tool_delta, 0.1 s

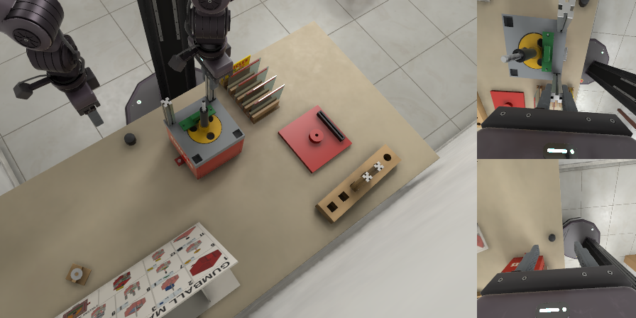R -294 781 412, 1 100 0, -58 1 82, 70. L -16 774 496, 0 100 0, -58 0 81, 19. Base. Camera 1783, 6 93 35, 100 -7 0

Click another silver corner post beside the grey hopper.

R500500500 L500500508500500500481 B500500500
